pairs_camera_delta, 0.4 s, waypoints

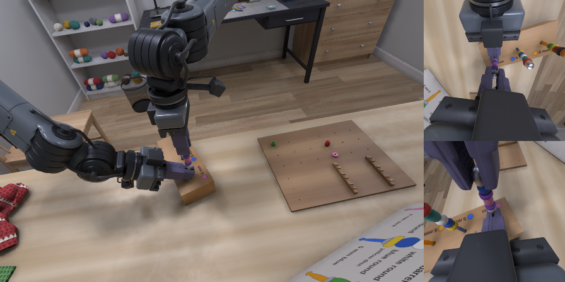R -59 80 554, 88 18 44, 22 68 -70, 3. L -63 11 487, 10 70 70, 0 -71 71, 12. Base. Camera 512, -10 -70 -70

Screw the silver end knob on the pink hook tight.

R: position x=+0 y=+0 z=+1 rotation rx=-0.3 ry=+0.1 rz=+0.0 grip=-3 | L: position x=+0 y=+0 z=+1 rotation rx=+5.1 ry=+35.1 rz=+35.1 grip=-12 | base forward=+0 left=+0 turn_left=+0.0
